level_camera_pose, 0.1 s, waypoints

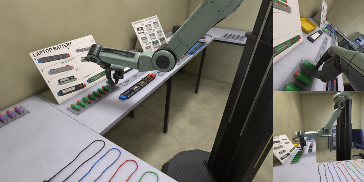R -142 531 936, 0 100 0, 59 -1 80, 3, tips 19 40 148, 21 72 150, 8 52 81, -14 49 72. Base. Camera 1334, -1 54 84, 100 2 0
R464633484500600500559499580003t500500500i500500500m500500500r500500500 B500500500

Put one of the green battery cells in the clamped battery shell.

R474629490501600496539504592000t501513496i502488496m500501496r500502496
